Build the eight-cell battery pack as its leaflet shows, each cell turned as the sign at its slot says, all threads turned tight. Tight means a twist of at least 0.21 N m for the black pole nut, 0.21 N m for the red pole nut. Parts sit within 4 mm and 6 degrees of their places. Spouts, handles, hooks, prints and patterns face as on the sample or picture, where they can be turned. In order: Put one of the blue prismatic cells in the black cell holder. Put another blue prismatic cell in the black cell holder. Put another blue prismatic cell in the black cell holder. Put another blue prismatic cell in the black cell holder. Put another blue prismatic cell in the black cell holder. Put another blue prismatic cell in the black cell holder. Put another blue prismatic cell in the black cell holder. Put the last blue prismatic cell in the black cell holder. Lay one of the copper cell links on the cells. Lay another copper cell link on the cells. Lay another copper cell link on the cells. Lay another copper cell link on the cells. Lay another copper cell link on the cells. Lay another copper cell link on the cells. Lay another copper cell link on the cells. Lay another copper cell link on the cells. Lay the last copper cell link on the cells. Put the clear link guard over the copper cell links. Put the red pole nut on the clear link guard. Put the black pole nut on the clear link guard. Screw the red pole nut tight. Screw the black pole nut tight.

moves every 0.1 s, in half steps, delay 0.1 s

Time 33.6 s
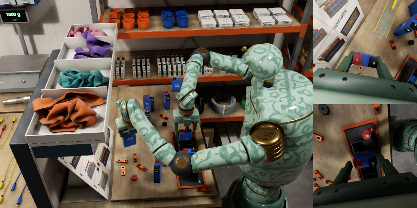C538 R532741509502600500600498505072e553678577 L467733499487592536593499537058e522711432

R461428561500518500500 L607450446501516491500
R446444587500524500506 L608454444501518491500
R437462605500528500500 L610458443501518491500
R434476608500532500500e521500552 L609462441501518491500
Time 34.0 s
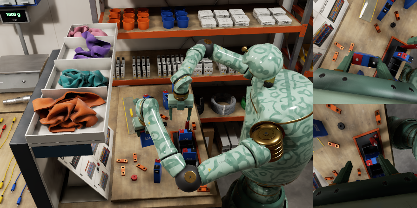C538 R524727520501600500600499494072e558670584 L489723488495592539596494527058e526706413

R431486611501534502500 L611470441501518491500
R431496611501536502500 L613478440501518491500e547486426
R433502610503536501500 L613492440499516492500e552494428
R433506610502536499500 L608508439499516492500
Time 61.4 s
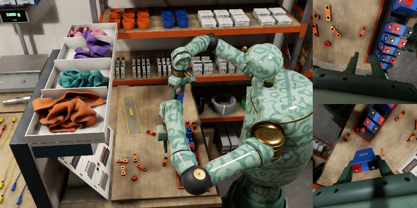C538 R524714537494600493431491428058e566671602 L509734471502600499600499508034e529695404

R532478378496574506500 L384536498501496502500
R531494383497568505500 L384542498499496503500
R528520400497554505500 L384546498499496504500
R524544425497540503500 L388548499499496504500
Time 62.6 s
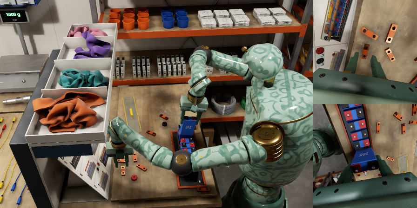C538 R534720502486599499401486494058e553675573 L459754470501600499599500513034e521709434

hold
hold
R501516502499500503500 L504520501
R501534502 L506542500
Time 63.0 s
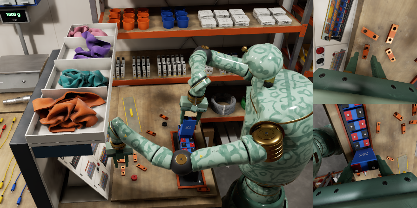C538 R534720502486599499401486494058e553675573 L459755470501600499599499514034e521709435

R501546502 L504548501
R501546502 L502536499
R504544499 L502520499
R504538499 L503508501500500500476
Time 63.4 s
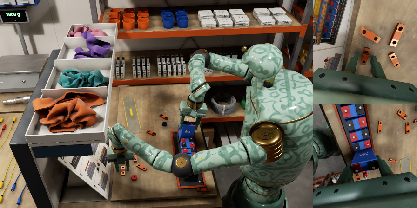C538 R534729502485599498401485494058e552680575 L459763470501600499599499514034e522713435

R508534499
R509534501499500498500 L500500500
R503532501499500490500
R494532500500500481500
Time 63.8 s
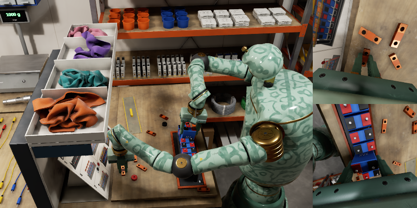C538 R535737502485599498401485494058e551686575 L460764470501600499599499514015e522713435

R491534499503500476500 L502500499501500502493
R493536498502500480500 L502500499
R496524499501500489500
R500514500
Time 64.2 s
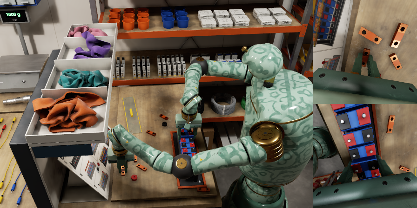C538 R533744502499600499400499494058e551691573 L460764470500600499599500513015e522714434

hold
R502500499
hold
hold
R502498499
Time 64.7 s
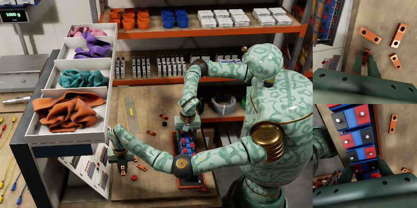C538 R532746502500600499400500494058e550692573 L460764470500600499599500513015e522714434

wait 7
R500500500500500500514 L504484501
L512466504
L537448515
R503492501 L566440527500502500500
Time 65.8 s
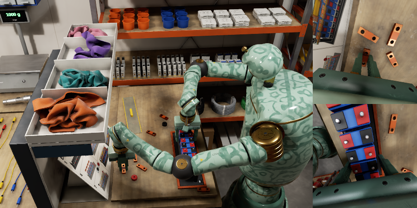C538 R532746502501600499400501494072e550692572 L461760471500600499599500514015e522713433

R503474501 L590438536499504498500
R501452504 L604440542
R506434519 L611444544499504496500
R513426540 L613448543499504498500
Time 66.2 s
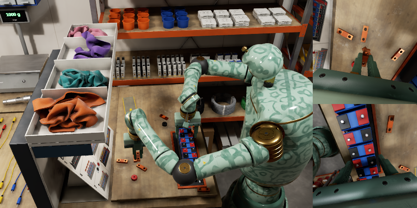C538 R532740502500600499400500494072e551689573 L479748478499600499599501512015e523709424

R524430574 L614450545501504497500
R535444602499500498462 L614452547501504497500
R541470619 L615456549499504496500
R542500623 L615460549499504496500
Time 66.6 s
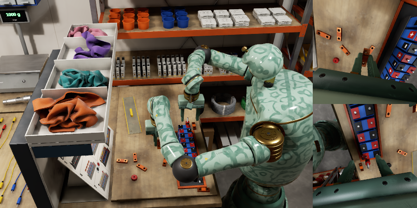C538 R538727519500600498400500494042e555681586 L502738488499600500600501509015e523701420

R540542611 L609470544e492464528
R534578592 L598480537499502498500e492476534
R524602561503500497500 L570496528e494490527
R516604537 L544508517501502497500e497500516
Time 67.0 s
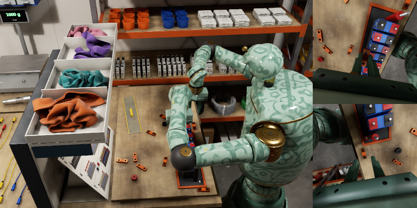C538 R545737540500600498400500494034e567686608 L523733496500600499600500507015e521693425

R509584516502500499500 L521510508
R504558505
R501528502
R502508499
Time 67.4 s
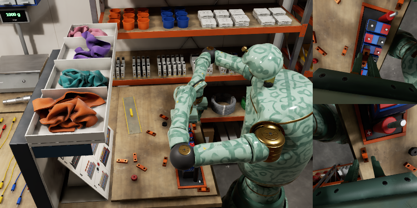C538 R546753543501600499400501494034e570696612 L527734498501600499600499506015e521693428

hold
hold
R500520500 L500506500501502502500
R500542500 L500514500501504502500
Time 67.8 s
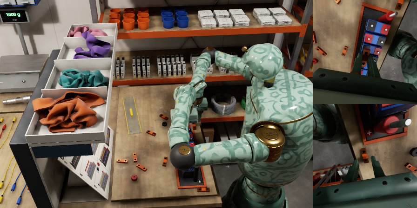C538 R546753543501600499400501494034e570697612 L527734498501600499600499506015e521693428

R500546500 L500516500
R500534500 L502512499
R502520499 L502510499
R502510499501500502476 L502510499
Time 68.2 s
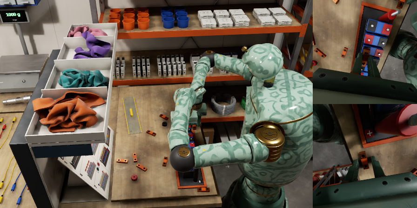C538 R546762543501600499400501495034e570701612 L527738498500600500600500505015e521696427

L502508499
L502506499
hold
R500500500500500500493 L500500500
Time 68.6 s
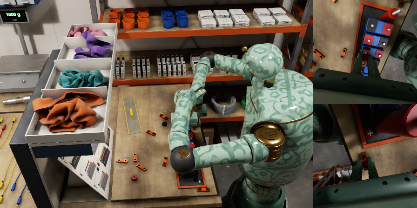C538 R546763543500600500400500495015e570702612 L527739498500600500600500505015e521697427

hold
hold
L500500500500500500510
hold
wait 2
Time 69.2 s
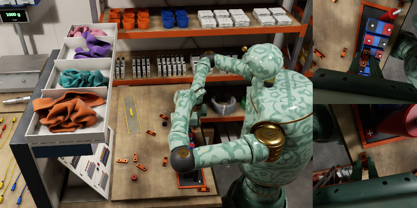C538 R546763543501600500400501495015e570702612 L527740498500600499600500505025e521697427

R502486499
R502462499 L500496500
R499428496 L500486500
R497396490 L497470499
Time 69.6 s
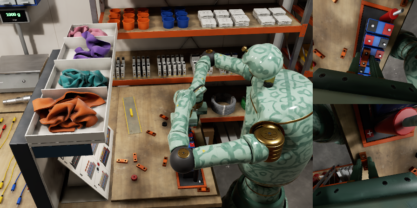C538 R546758543500600499400500495015e570700612 L527739498500600500600500505025e521697427

R491380473499500498500 L482464495
R486380452 L451468493500498500500
R480396427 L420486488500496500509e501506496
R472418402500498500500 L396508484500496500500e501528496
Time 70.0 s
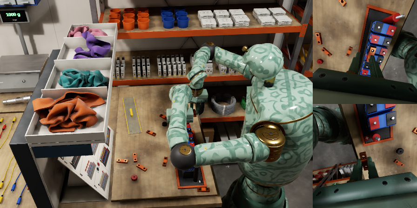C538 R544734537501600499400501494015e566687607 L520733497500600499600500506025e521692427

R466446385 L387528482500494500500e501540502
R465470375 L384540481500494500500e499544511
R464492371 L385548483501494502500
R464510371499498503500 L388554484501494502500
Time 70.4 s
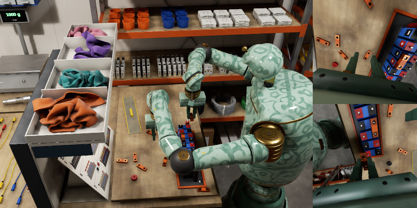C538 R538724513502600500400502493015e556678586 L497739493502600499600498509034e521699428

R466524376 L396554484499494503500
R469534386 L407554486499494504500
R476538409 L427548490
R485536440 L454540494501498502500
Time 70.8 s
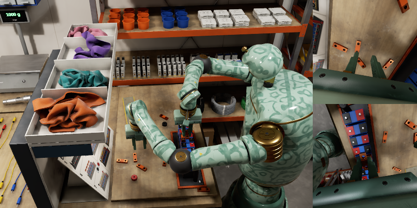C538 R531729488502600500400502492015e551679560 L476750490501600499599499513034e521707435

R490524470 L476526497
R494512489 L491512499
hold
hold
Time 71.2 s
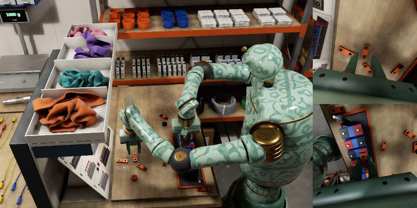C538 R529733482502600499400501492015e551683551 L471755489501600499599499514034e521710439

hold
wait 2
R503500501
hold
hold
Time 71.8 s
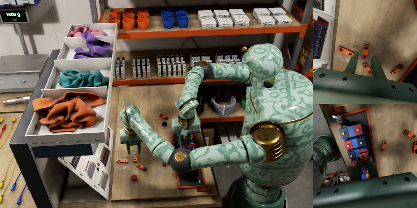C538 R529733482501600499400501493015e551683551 L471755489501600499599499514034e521710439

hold
R500506500 L503522501
R500512500 L503542501
R502514499 L503548501
R502512499 L502536499
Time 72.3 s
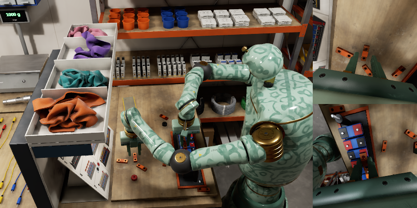C538 R529735482501600499400501493015e551684551 L472759489501600499599499514034e521713439

R502510499 L503520501
R500510500 L502508499501500502476
R501508502
R503506501
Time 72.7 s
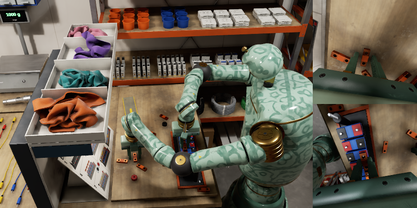C538 R529737482501600499400501492015e550685551 L472764490500600499599500514029e522716439

R502502499
hold
L500500500500500500493
hold
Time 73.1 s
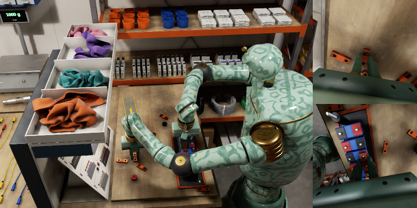C538 R529738482501600499400501493015e550686551 L472764489500600499599500514015e522716439

hold
hold
R500500500500500500510
hold
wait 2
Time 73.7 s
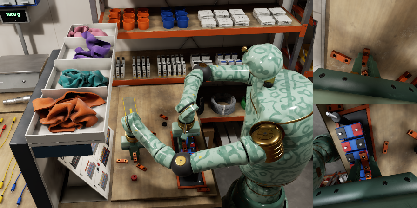C538 R529738482501600499400501492025e550686551 L472764489500600499599500514015e522716439

hold
R503496501
R501488504 L504486499
R498476507 L506464498
R499464530 L525438492
R504454564 L553420481
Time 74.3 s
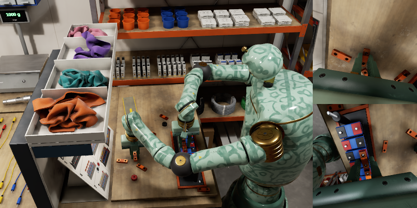C538 R529736483501600499400501493025e550684552 L472762489500600499599500514015e522715438

R509452598 L580416469499502498500
R513456618 L597424462499504498500
R517468629499500498509 L608434456499504498500
R519480635 L613442454499504496500e521456422
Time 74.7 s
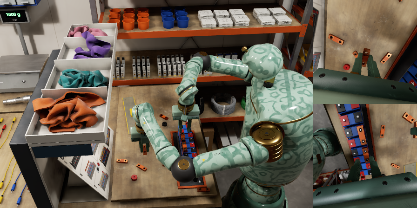C538 R530727501501600499400501492025e552679570 L486746484499600500599501513015e522706423

R522502632 L615450454499504496500e525460429
R523530621 L617458453499506496500e529460429
R520562592 L615468454e531464435
R514588556 L610478456499502496500e531472446
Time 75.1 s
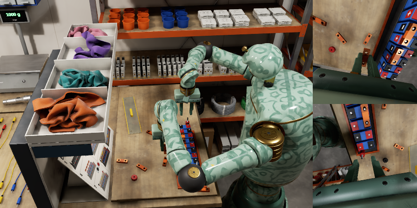C538 R533727527501600498400501492034e560679595 L509735475499600500600501509015e528698407

R508590525 L587494463499502496500
R504570505 L557510475
R501542497 L532514488
hold
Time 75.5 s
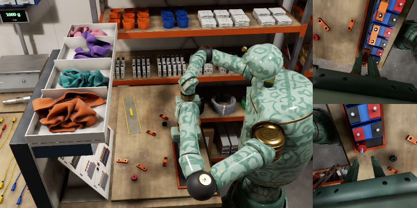C538 R535744534501600499400501493034e562690602 L527733467500600500600500508015e533695398

R501502497
L502500499
hold
hold
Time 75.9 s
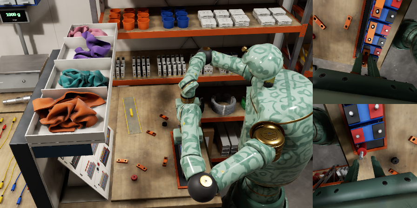C538 R535746534501600499400501493034e562691602 L529734467501600499600499508015e534695397

L500506500
L502512499501500502500
L502514499
L502512499
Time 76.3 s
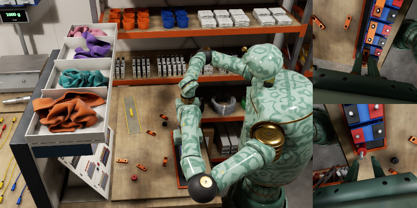C538 R535746534501600499400501493034e562691602 L529736467501600500600500508015e534696397

L501512502
L500510500
L500508500
L502506499
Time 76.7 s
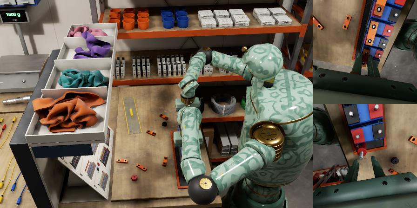C538 R535746534501600499400501493034e562691602 L529739467500600500600500508015e534698397

hold
hold
R507500523 L500500500500500500510
R512500542
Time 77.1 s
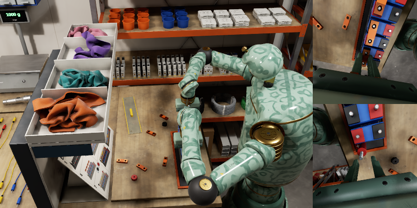C538 R535746534501600499400501493034e562691602 L529739467500600500600500508015e534699397

R512498551 L503498501
R511498541 L503492501
R507500523 L501480497500502500500
L498468492500506500500
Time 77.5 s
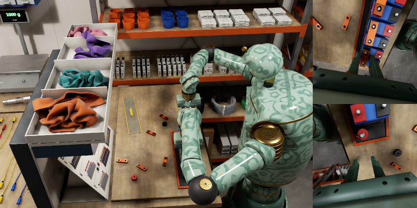C538 R537746543501600499400501493034e567691609 L529739467500600500600500508025e534698397

L493464471500514500500
R500498500 L484470446500524500500
L478496421500538500500
L475528411500546500509
